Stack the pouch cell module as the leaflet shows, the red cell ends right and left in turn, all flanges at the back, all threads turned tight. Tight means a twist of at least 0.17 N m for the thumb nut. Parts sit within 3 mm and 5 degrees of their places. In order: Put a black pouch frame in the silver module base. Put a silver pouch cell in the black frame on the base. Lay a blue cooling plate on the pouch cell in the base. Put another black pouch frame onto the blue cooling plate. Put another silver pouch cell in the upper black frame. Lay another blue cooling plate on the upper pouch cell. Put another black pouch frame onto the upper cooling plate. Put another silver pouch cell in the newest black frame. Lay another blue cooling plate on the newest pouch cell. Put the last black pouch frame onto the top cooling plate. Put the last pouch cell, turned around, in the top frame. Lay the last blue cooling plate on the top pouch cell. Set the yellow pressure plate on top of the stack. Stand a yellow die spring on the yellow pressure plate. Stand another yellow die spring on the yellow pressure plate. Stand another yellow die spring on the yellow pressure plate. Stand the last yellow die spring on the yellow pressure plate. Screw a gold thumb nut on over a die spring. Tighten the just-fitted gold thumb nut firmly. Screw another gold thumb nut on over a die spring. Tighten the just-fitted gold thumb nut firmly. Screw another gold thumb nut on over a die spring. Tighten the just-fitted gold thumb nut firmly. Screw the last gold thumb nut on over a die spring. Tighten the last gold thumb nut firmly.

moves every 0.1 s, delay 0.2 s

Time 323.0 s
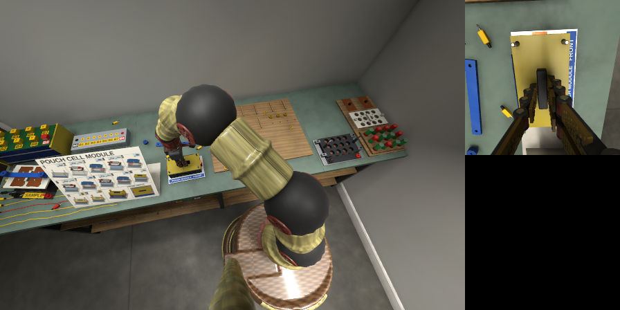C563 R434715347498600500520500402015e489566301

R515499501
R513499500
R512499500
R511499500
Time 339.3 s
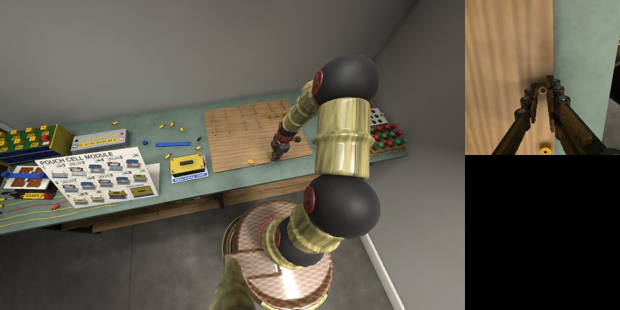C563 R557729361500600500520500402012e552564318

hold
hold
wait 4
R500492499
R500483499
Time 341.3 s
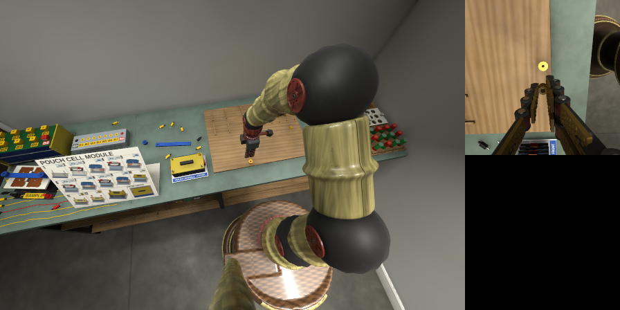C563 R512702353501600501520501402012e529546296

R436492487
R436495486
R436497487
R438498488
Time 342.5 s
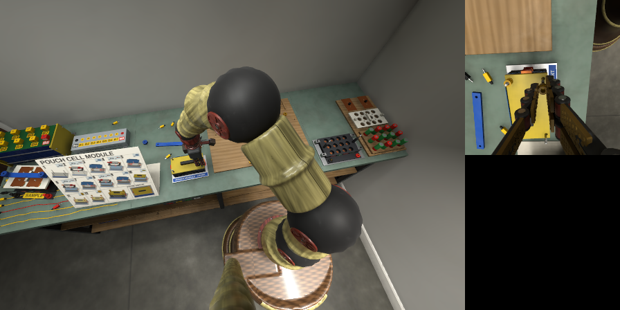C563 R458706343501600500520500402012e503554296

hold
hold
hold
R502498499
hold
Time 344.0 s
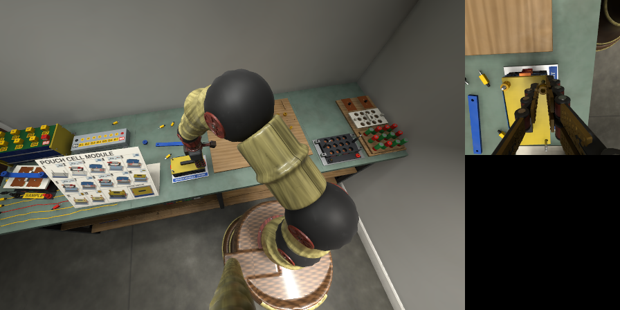C563 R458709343500600500520500402012e501556297

R501504499
R501504499
R502504499
R502504499
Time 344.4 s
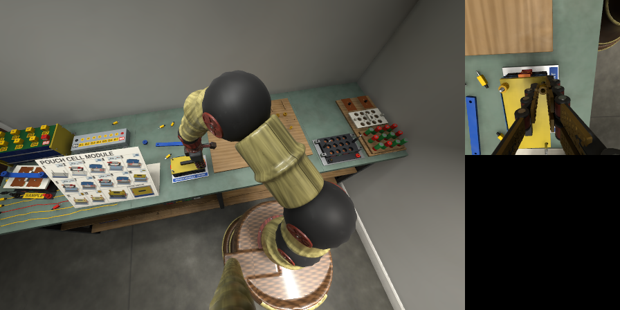C563 R458712343500600500520500402012e500558298

R501503499
R501503499
R501502499
hold
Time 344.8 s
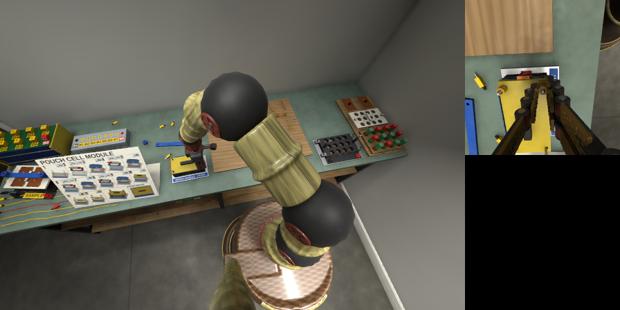C563 R458714343500600500520500402012e499559299

R501499499500500501510
R501498499500500501509
hold
hold
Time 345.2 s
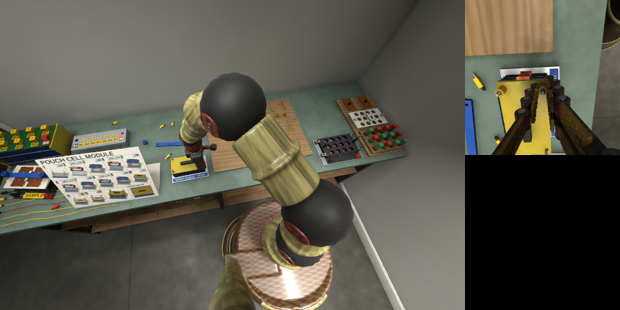C563 R458715343500600500520500402012e499559299

hold
hold
hold
hold
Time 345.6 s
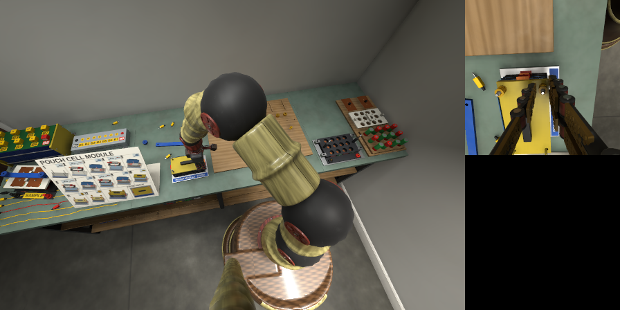C563 R458715343500600500520500402021e499559299

R501491499
R501482500
R503471501
R507466502500500500504
R516468507
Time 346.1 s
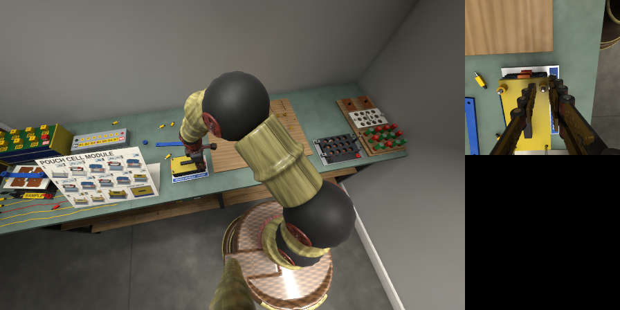C563 R458710343500600500520500402021e502555297

R527476513
R540487520
R550494526
R557498529500500499500
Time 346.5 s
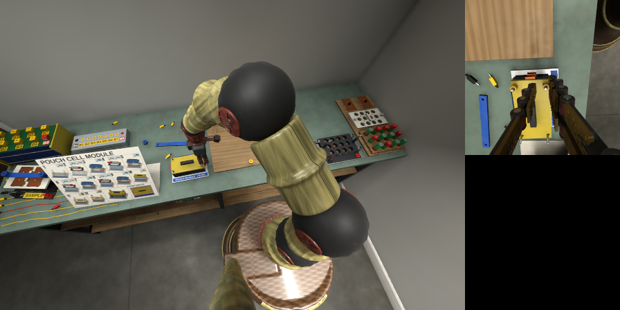C563 R466699348499600500520500402024e511549295

R560498530
R561499530
R561499530
R561499531
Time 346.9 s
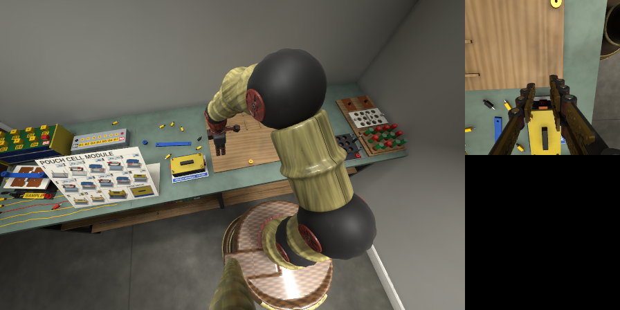C563 R489698359499600499520500402025e521549300

R560499532
R560499532
R561499531
R561501531
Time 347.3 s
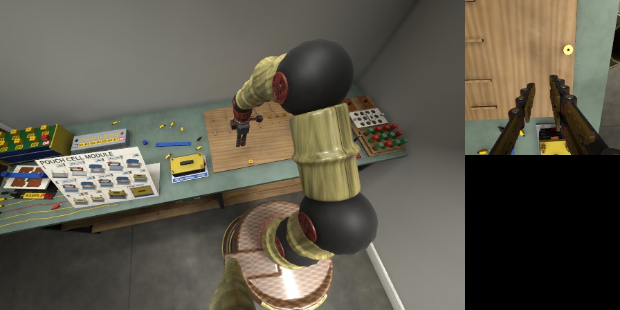C563 R513698372499600499520500402025e532551307

R561504531
R560508531
R559511531
R558516530
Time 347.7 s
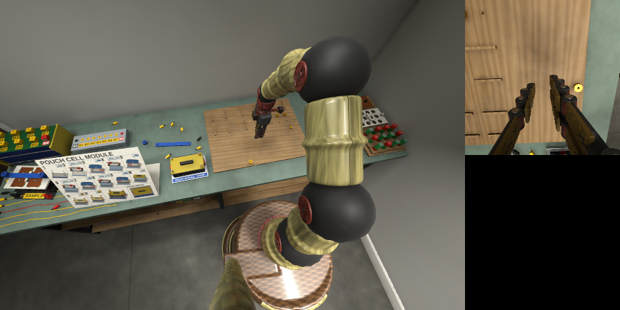C563 R538700385499600499520500402025e543555315

R558519530
R557521529
R556522529
R553521528
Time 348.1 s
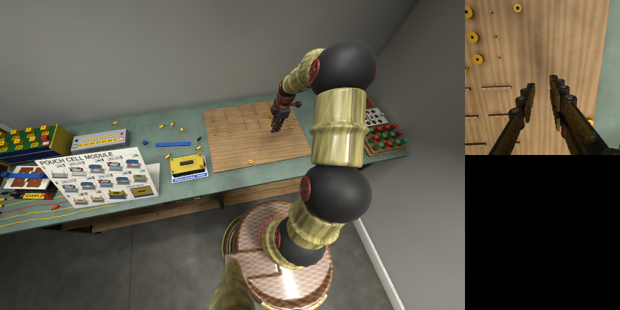C563 R562707398499600499520499402025e554565326

R549520526
R540517520
R531514516
R517512509
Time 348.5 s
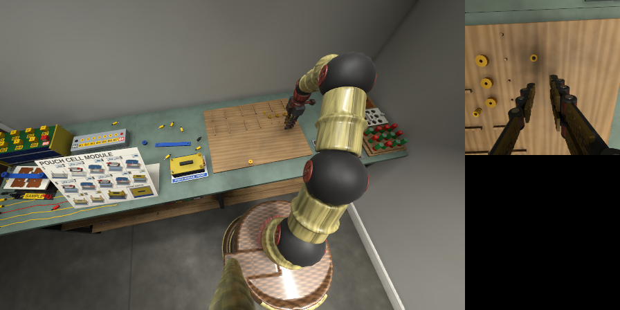C563 R583716409499600499520499402025e565577335

R507511504
R500507500
hold
hold
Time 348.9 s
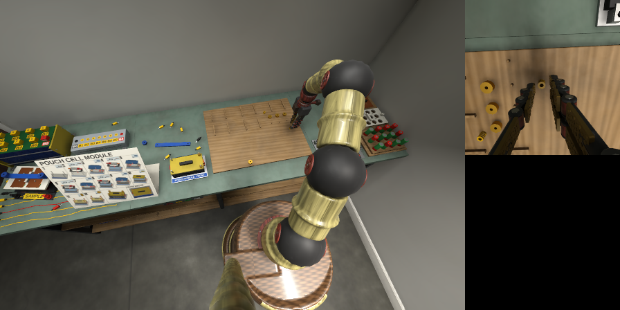C563 R590722412499600499520499402025e568582337

hold
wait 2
R498498499
R497498499
hold
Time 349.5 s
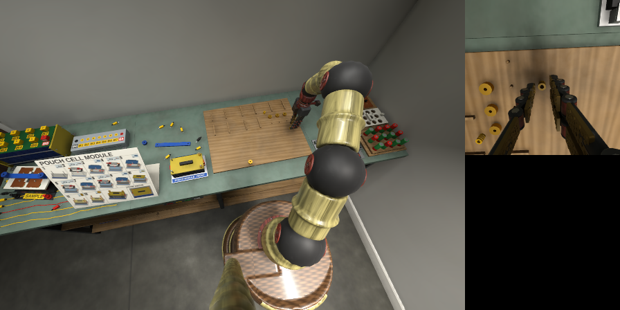C563 R590722412500600500520500402025e568582337

hold
hold
R499505499
R497511499
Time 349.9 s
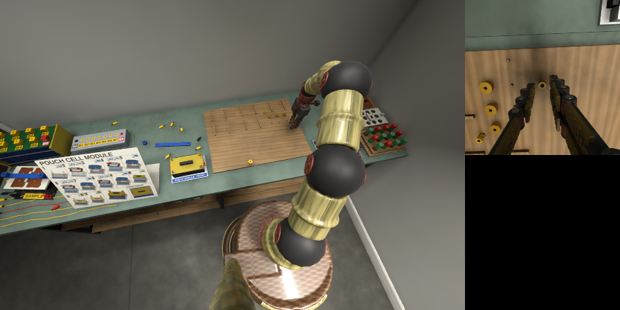C563 R589722412500600500520500402025e568582337

R497515498
R498512499
R499507498
hold
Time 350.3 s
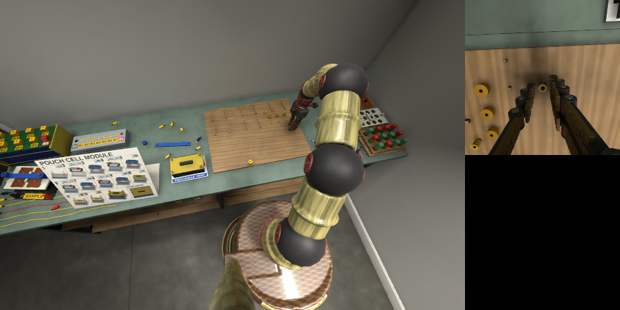C563 R589728412500600500520500402025e568586339

R499499498
hold
R499499499500500500483
hold
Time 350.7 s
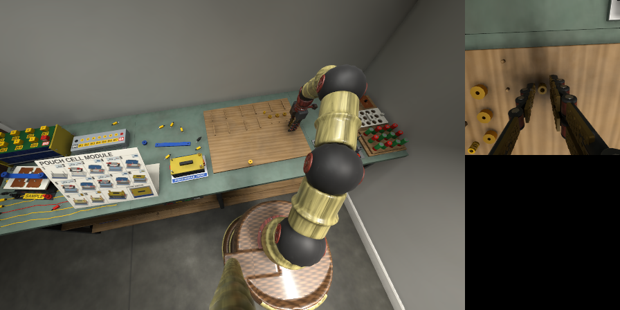C563 R588729412500600500520500402025e568586340

hold
hold
hold
hold
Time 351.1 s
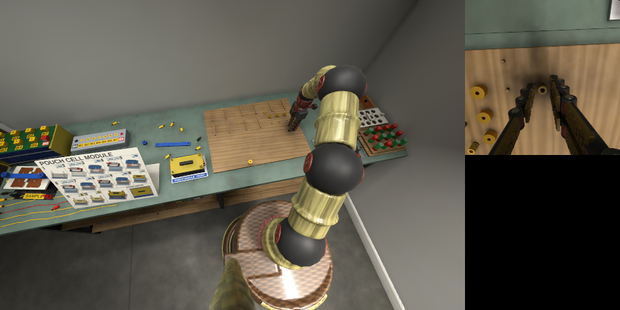C563 R588729412500600500520500402023e568586340

hold
hold
hold
R500498499501500500496
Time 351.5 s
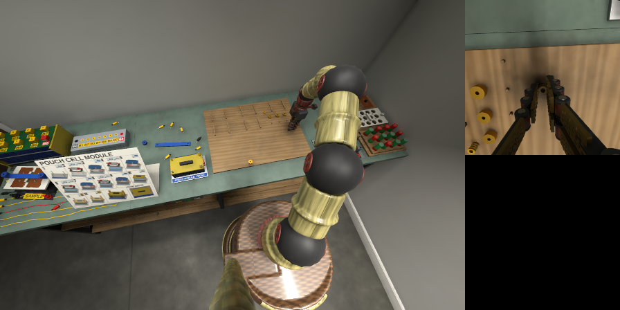C563 R588729412500600500520500402012e568586340

hold
hold
hold
hold
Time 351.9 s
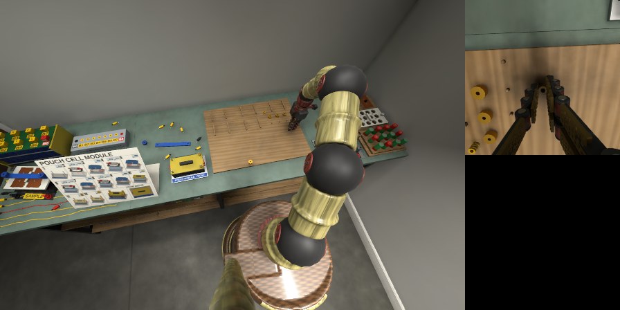C563 R589729412500600501520501402012e568586339

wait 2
R499490499
R498481499
R494471498
R488467494
R475469490
R461475485499500500500
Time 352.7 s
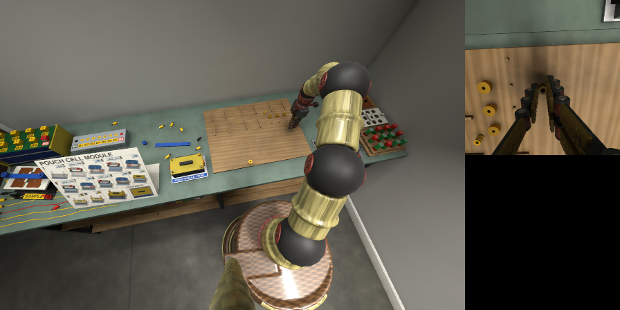C563 R587721412500600501520501402012e566579335

R448478481
R441477480
R438476478
R438477477
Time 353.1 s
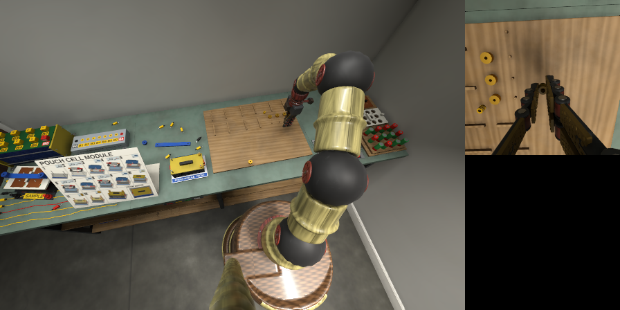C563 R570711406501600501520501402012e555568329

R437478477
R437481477
R436486477
R436490477
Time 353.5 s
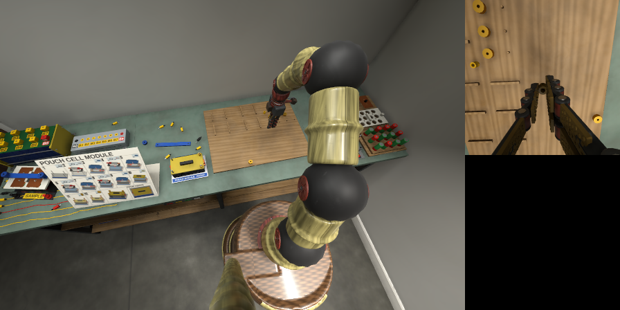C563 R545702397501600501520501402012e542558320

R435494476
R435496476
R435498476
R436499477
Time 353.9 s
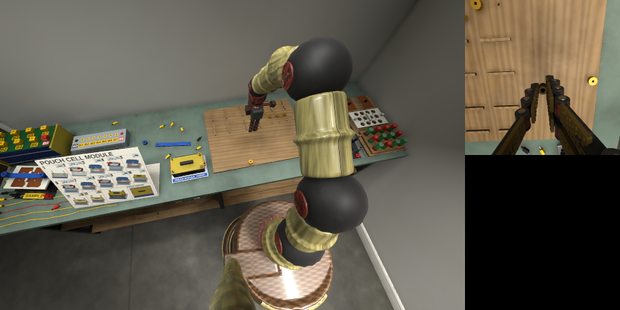C563 R518698388501600501520500402012e530555314

R436499477
R435498477
R435498477
R435498477
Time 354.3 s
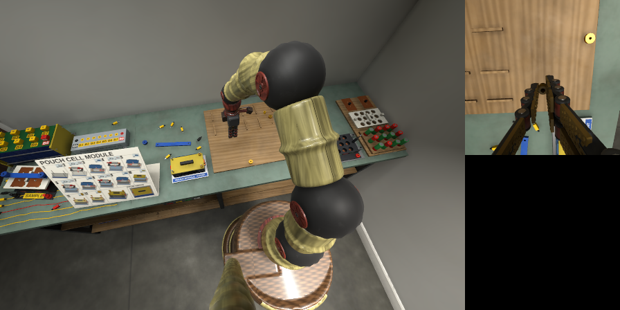C563 R491698378501600500520500402012e517555309

R435499476
R435499476
R435499477
R435499477
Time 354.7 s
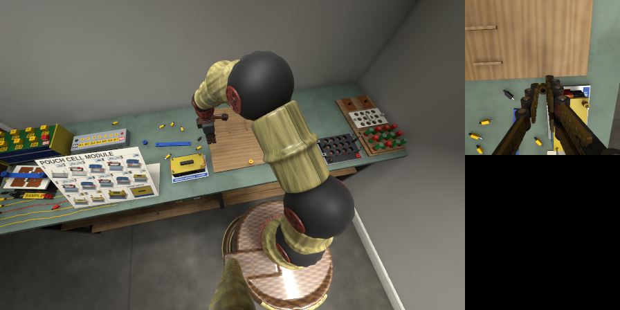C563 R464698369501600501520500402012e505557305

R436498477
R437498477
R443499479
R451502482
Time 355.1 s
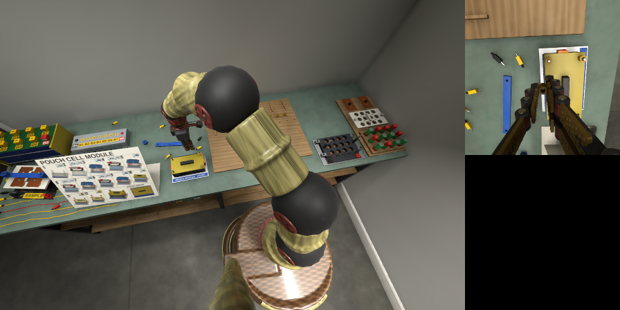C563 R437698360501600501520500402012e492561302

R466508487
R479514492
R491516497
R498515499
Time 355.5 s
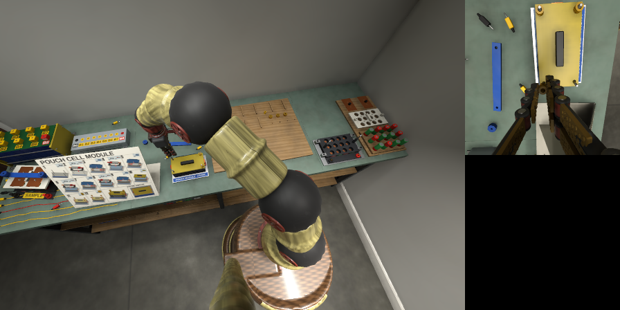C563 R420701353501600500520500402012e483567301

R501508499
R501502499
hold
hold
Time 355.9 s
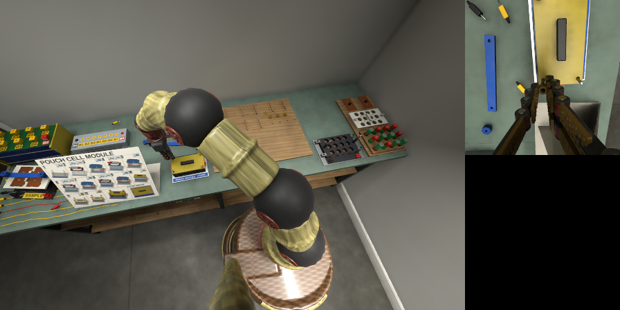C563 R418706353500600500520500402012e481569302

hold
hold
R503498499
hold
hold
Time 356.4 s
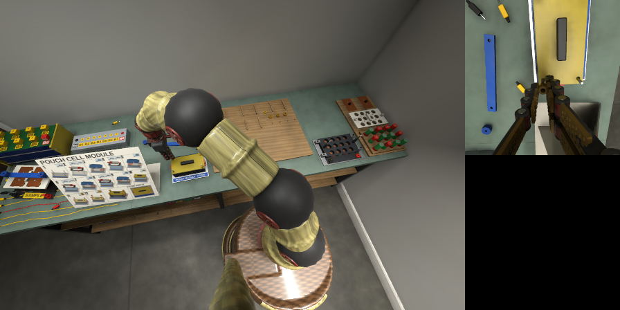C563 R418707353500600500520500402012e481569302

hold
hold
R500500499
R500502500
R500504500
